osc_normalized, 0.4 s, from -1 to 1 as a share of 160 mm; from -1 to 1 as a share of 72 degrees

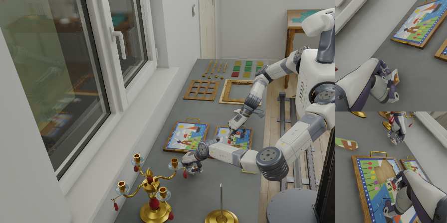R 409 -74 33, 0 1 -100, 84 54 0, 34, tips 15 14 111, 16 81 114, 7 45 63, -10 43 56, -22 42 51. L 629 186 31, 1 0 -100, -87 49 0, 21, tips 17 -22 107, 17 -71 108, 6 -45 63, -10 -42 56, -22 -42 51. Base. Camera 473 1370 1126, 17 -83 -53, -98 -15 -9

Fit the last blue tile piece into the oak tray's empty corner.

[-0.034, -0.599, 0.078, 0.001, -0.001, 0.143, 0.26, 0.000, 0.000, 0.000, -0.007, 0.001, 0.000, 0.000, 0.000, 0.053, 0.000, -0.003, 0.034, 0.006, -0.015, 0.026, -0.405, -0.502, 0.102, 0.006, -0.003, -0.402, 0.87, 0.000, 0.000, 0.000, 0.000, 0.000, 0.000, 0.000, 0.000, 0.000, 0.000, 0.000, 0.000, 0.000, 0.000, 0.000, 0.000, 0.000, 0.000]
